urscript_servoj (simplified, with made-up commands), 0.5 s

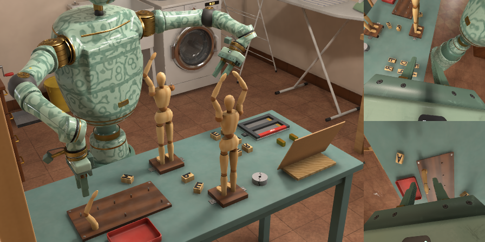R joints 99 57 -108 60 -108 92 -97, 536 -505 181, 1 0 -100, -95 31 -1, 42. L joints 92 65 -88 89 162 -97 124, 456 281 276, -15 -69 -71, -97 25 -3, 41. Torso joints 363. Base. Camera 1588 -1140 1049, -61 63 -48, 74 67 -4
right: servoj([1.7344, 0.9890, -1.8910, 1.0538, -1.8886, 1.6124, -1.6982])
right: rq_move(158)
left: servoj([1.6084, 1.1429, -1.5417, 1.5595, 2.8304, -1.6920, 2.1577])
left: rq_move(160)
set_torso([0.363])
set_base([0.000, 0.000, 0.0000])

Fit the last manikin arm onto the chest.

right: servoj([1.6003, 0.9486, -1.8588, 0.9885, -1.8444, 1.4879, -1.6691])
set_base([0.000, 0.000, -0.0001])
